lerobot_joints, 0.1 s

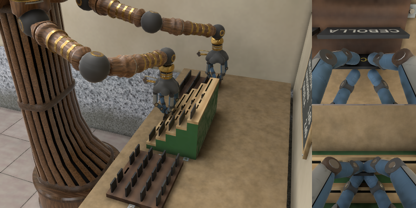R joints 35 83 -104 105 79 -79 32, 634 -91 70, 0 0 -100, 76 64 0, 7, tips 0 -14 177, 13 -1 177, -1 13 177, -13 1 177. L joints -24 84 103 70 -85 -73 -98, 829 357 61, 7 -1 -100, -64 77 -5, 28, tips 0 24 179, 24 0 179, 0 -24 179, -24 0 179. Torso joints 340. Base. Camera 972 -1360 880, -25 82 -51, 96 29 -1
{"right_j1.pos": 35.0, "right_j2.pos": 82.5, "right_j3.pos": -103.7, "right_j4.pos": 105.2, "right_j5.pos": 78.8, "right_j6.pos": -78.9, "right_j7.pos": 32.0, "right_grip.pos": 4, "right_thumb_x.pos": 0.0, "right_thumb_y.pos": -13.6, "right_thumb_z.pos": 177.3, "right_index_x.pos": 12.7, "right_index_y.pos": -0.9, "right_index_z.pos": 177.0, "right_middle_x.pos": -0.9, "right_middle_y.pos": 13.3, "right_middle_z.pos": 177.3, "right_ring_x.pos": -13.4, "right_ring_y.pos": 0.6, "right_ring_z.pos": 177.2, "left_j1.pos": -24.1, "left_j2.pos": 83.6, "left_j3.pos": 103.1, "left_j4.pos": 70.1, "left_j5.pos": -84.8, "left_j6.pos": -73.0, "left_j7.pos": -97.9, "left_grip.pos": 14, "left_thumb_x.pos": 0.0, "left_thumb_y.pos": 23.8, "left_thumb_z.pos": 179.0, "left_index_x.pos": 24.0, "left_index_y.pos": 0.0, "left_index_z.pos": 178.7, "left_middle_x.pos": 0.0, "left_middle_y.pos": -24.0, "left_middle_z.pos": 178.7, "left_ring_x.pos": -23.9, "left_ring_y.pos": 0.0, "left_ring_z.pos": 178.7, "t1.pos": 339.6, "forward.pos": 0.0, "left.pos": 0.0, "turn_left.pos": 0.0}

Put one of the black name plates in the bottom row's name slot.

{"right_j1.pos": 35.0, "right_j2.pos": 82.5, "right_j3.pos": -103.7, "right_j4.pos": 105.1, "right_j5.pos": 78.8, "right_j6.pos": -78.9, "right_j7.pos": 32.0, "right_grip.pos": 0, "right_thumb_x.pos": -1.0, "right_thumb_y.pos": -0.3, "right_thumb_z.pos": 169.3, "right_index_x.pos": -1.7, "right_index_y.pos": 10.0, "right_index_z.pos": 168.0, "right_middle_x.pos": 6.1, "right_middle_y.pos": -3.1, "right_middle_z.pos": 167.2, "right_ring_x.pos": 3.6, "right_ring_y.pos": -10.3, "right_ring_z.pos": 166.3, "left_j1.pos": -24.1, "left_j2.pos": 83.5, "left_j3.pos": 103.1, "left_j4.pos": 70.1, "left_j5.pos": -84.8, "left_j6.pos": -72.9, "left_j7.pos": -97.9, "left_grip.pos": 14, "left_thumb_x.pos": 0.0, "left_thumb_y.pos": 23.8, "left_thumb_z.pos": 179.0, "left_index_x.pos": 23.8, "left_index_y.pos": 0.0, "left_index_z.pos": 179.3, "left_middle_x.pos": 0.0, "left_middle_y.pos": -23.8, "left_middle_z.pos": 179.3, "left_ring_x.pos": -23.8, "left_ring_y.pos": 0.0, "left_ring_z.pos": 179.3, "t1.pos": 339.5, "forward.pos": 0.1, "left.pos": -0.1, "turn_left.pos": 0.0}
